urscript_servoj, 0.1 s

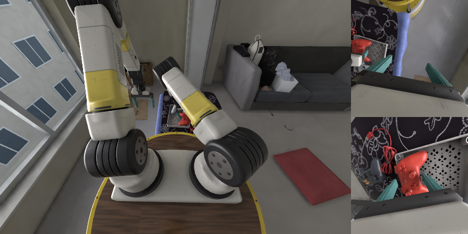R joints -34 82 -32 79 9 36 21, 633 -72 71, -2 -36 -93, 6 93 -36, 80. L joints 2 39 -9 110 -6 29 -4, 566 234 260, 0 0 -100, 0 100 0, 110. Camera -56 2 840, 67 1 -75, 2 -100 0
servoj([-0.5957, 1.4287, -0.5578, 1.3764, 0.1524, 0.6282, 0.3683]) # right
rq_move(69) # right
servoj([0.0360, 0.6890, -0.1628, 1.9200, -0.1118, 0.5141, -0.0646]) # left
rq_move(0) # left

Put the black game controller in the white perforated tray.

servoj([-0.6223, 1.3793, -0.5644, 1.4022, 0.1461, 0.6586, 0.3713]) # right
